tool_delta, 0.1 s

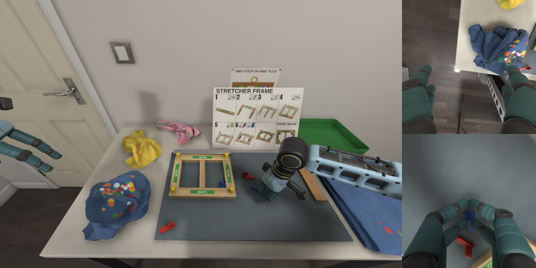R 244 518 260, 0 100 0, -82 0 -57, 0, tips 19 -7 131, 19 6 131, -19 10 131, -19 -10 131. L -417 275 206, 0 100 0, 99 0 14, 112, tips 19 66 131, 19 -66 131, -19 -66 131, -19 66 131. Base. Camera 1357, 0 66 75, 100 0 0

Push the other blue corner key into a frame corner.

R500500500t500502499i500496498m500494499r500507498 L500500500
